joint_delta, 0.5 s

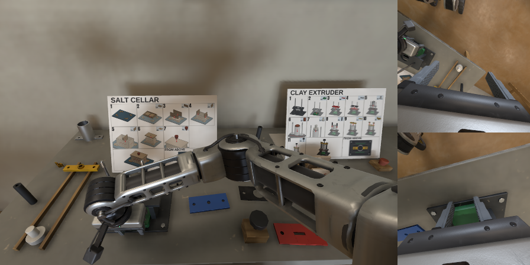R joints 68 4 -95 83 -119 83 -74, 408 46 25, 13 -6 -99, 38 92 0, 45. L joints 112 68 -98 114 -77 98 -134, 381 299 280, 0 0 -100, 0 100 0, 110. Torso joints 444. Base. Head -24 36. Camera 120 -35 533, 74 -33 -58, -40 -92 0

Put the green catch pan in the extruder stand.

R505504504474508489471500 B500500500
